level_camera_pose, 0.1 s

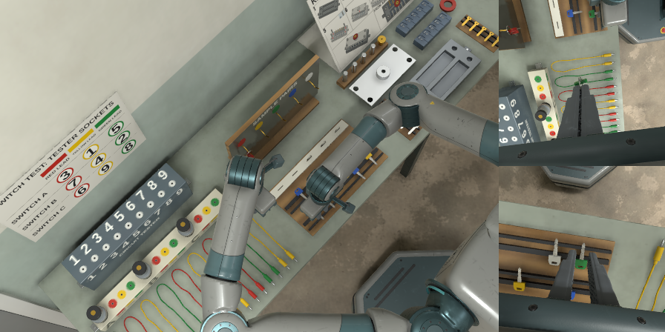R 67 1753 495, 0 100 0, -69 0 -72, 20. L -110 1490 437, 0 100 0, 71 0 -70, 1. Base. Camera 1813, -8 94 34, 100 8 0
R517938374500600500431500428020 L473873359500600500571500430001 B500500500

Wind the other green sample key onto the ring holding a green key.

R517945373500600500431500427020 L472873359500600500571500430000
